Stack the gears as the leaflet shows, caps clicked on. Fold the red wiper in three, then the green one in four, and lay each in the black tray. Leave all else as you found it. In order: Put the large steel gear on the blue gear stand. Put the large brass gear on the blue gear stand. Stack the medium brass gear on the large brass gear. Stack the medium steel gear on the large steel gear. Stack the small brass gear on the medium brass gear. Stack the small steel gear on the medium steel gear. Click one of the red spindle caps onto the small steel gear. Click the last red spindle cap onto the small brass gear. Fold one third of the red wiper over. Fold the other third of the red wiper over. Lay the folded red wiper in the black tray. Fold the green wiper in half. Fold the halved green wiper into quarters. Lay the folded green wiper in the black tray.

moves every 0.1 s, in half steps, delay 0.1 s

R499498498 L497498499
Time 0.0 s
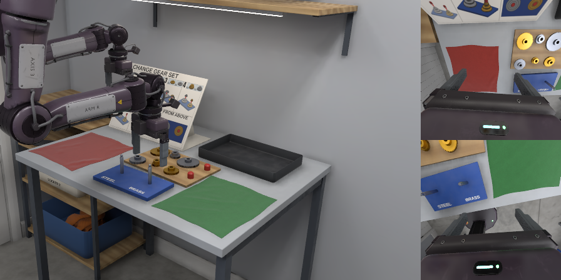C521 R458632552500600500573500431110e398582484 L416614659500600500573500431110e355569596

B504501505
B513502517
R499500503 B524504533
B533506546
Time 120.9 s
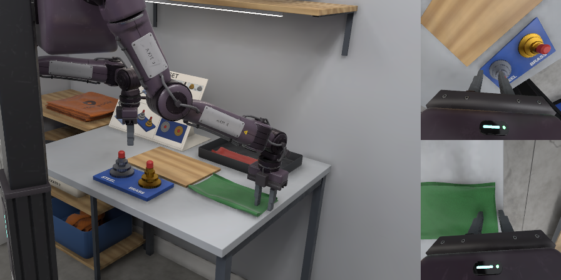C521 R544668554498600501581503441034e474575514 L435641606500600500512500401034e352574596

hold
R491502503500500500466
R484502508
R480502509
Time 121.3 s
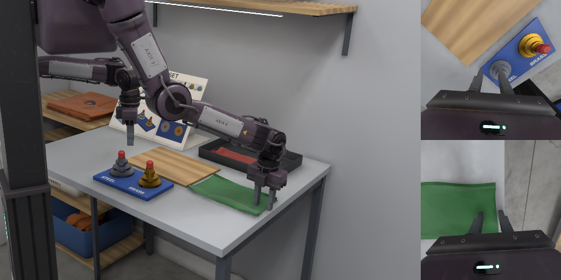C521 R543668555498600502581503441034e473575514 L435641606500600500512500401034e352574596

R482502508
R489504504
R492504501
hold
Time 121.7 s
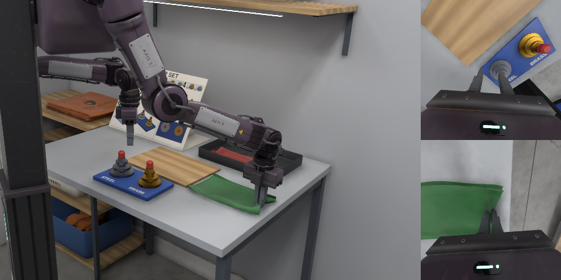C521 R541668556498600502581502441004e471576514 L435641606500600500512500401034e352574596

hold
hold
R492488501
R487468505
R479442512
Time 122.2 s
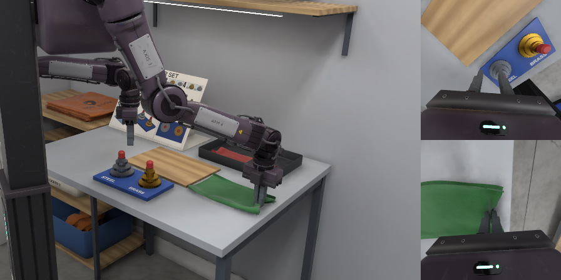C521 R540666557498600501581503441004e468577513 L435641606500600500512500401034e352574596

R467426520
R455428530
R444440539
R435456544
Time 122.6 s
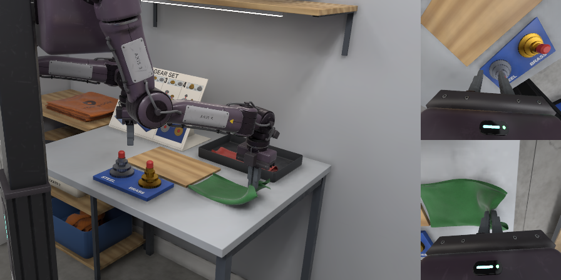C521 R534653561498600502581502441004e461579512 L435641606500600500512500401034e352574596

R428470548
R426488549
R427504551
R430524548
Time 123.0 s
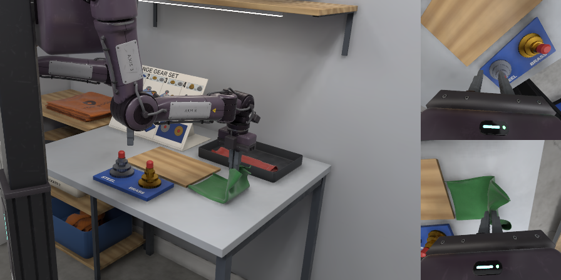C521 R519647572498600501581502441004e452581511 L435641606500600500512500401034e352574596

R435542544
R447560535
R462568526
R477558514
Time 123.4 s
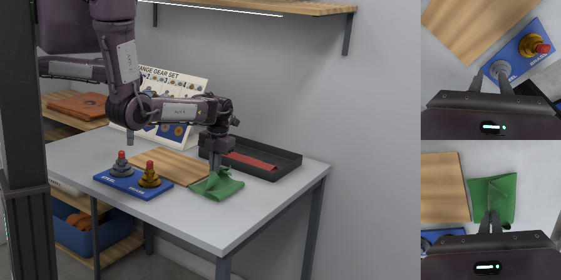C521 R505656582498600501581502441004e450581512 L435641606500600500512500401034e352574596

R487540505
R494518500
R497504499
hold
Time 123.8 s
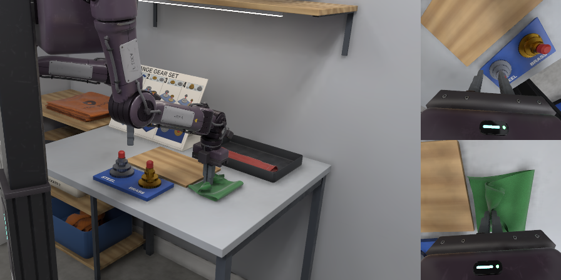C521 R502665584498600501581503441004e452581514 L435641606500600500512500401034e352574596

hold
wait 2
R501500497
hold
hold
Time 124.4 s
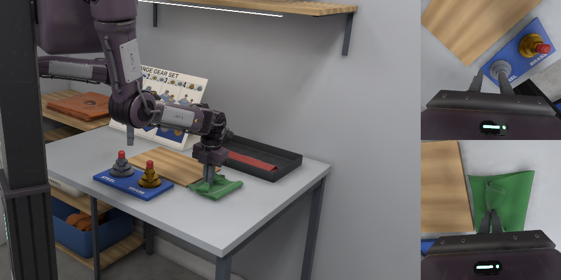C521 R502665584498600501581503441004e452581515 L435641606500600500512500401034e352574596

hold
R499500498500500500536
hold
hold
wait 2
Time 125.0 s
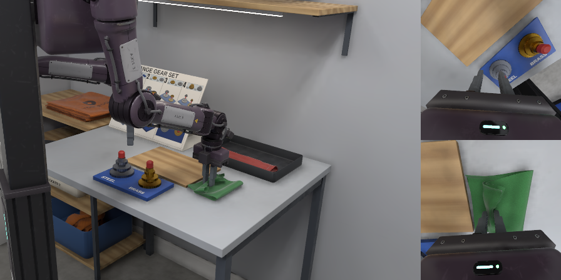C521 R502666584498600501581503441022e452581515 L435641606500600500512500401034e352574596

hold
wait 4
R499498498
R499496498
R497488499
